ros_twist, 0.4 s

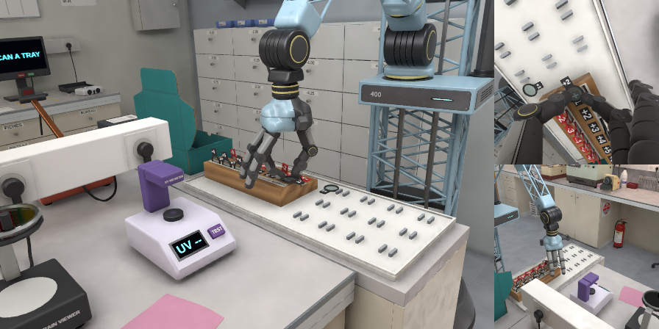R 721 -32 87, 0 1 -100, 80 -59 -1, 14, tips 0 -21 175, 30 100 174, 0 16 177, -30 99 174. Camera 1427 468 430, -70 -62 -35, -65 76 -5

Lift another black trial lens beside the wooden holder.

twist: {linear: {x: 0.000, y: 0.000, z: -0.006}, angular: {x: 0.00, y: 0.00, z: 0.00}}
gripper: {position: 0.021}
thumb: {thumb_x: 0.000, thumb_y: -0.019, thumb_z: 0.003}
index: {index_x: 0.000, index_y: 0.045, index_z: -0.030}
middle: {middle_x: 0.000, middle_y: 0.026, middle_z: 0.007}
ring: {ring_x: 0.000, ring_y: 0.045, ring_z: -0.026}
